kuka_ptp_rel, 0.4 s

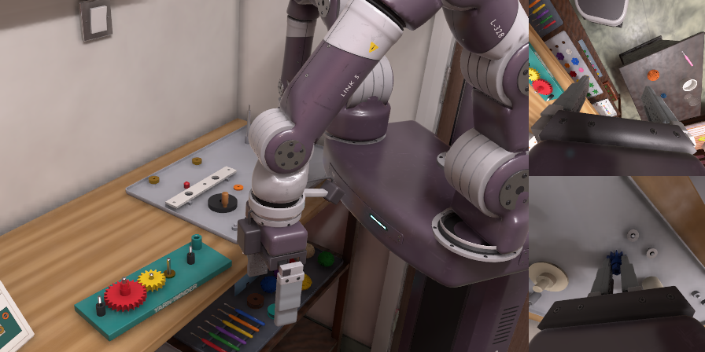R joints 92 36 40 98 0 7 -87, 52 -512 30, 0 0 -100, 9 100 0, 18. L joints -4 7 24 113 0 36 4, 378 168 233, 0 0 -100, 0 100 0, 94. Torso joints 738. Base. Camera 623 717 743, -33 -81 -48, -93 36 5

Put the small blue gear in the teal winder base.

R: PTP_REL {A1 -0.92, A2 -12.67, A3 -3.41, A4 8.46, A5 -0.05, A6 7.87, A7 1.49}
R: GRIP(0.2)
L: PTP_REL {A1 0.10, A2 0.02, A3 0.01, A4 -0.01, A5 0.04, A6 -0.02, A7 -0.14}
